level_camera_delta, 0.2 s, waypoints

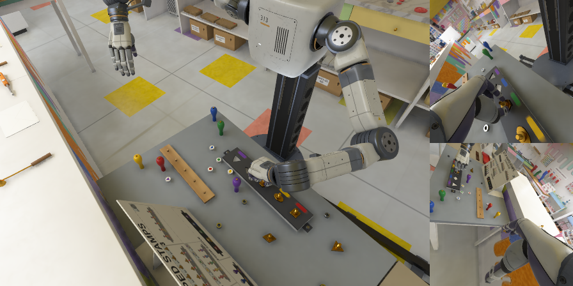R -327 525 826, 0 100 0, 7 0 -100, 96, tips 15 -12 123, 21 106 124, 4 106 125, -13 107 122, -28 104 102. L 125 737 441, -1 100 3, 50 3 -87, 3, tips 15 -34 124, 16 -60 125, 6 -44 67, -9 -41 59, -21 -41 53. Base. Camera 1638, -4 77 63, 100 5 0

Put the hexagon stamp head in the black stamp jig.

R500500500r500500500 L500505500500500500497t502493498i501505499m500500500r499499500l500500500 B500500500
